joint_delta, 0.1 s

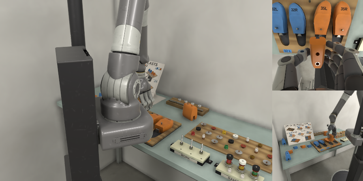R joints -51 19 10 135 -15 30 120, 244 319 139, 0 0 -100, 48 -88 0, 44, tips 0 -35 175, 30 34 178, 0 33 178, -30 30 177. Torso joints 863. Base. Camera -142 -762 709, 30 87 -38, 95 -32 1

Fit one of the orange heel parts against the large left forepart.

R498517482510494471521485t500513497i500491498m500492498r500496499 B500500500
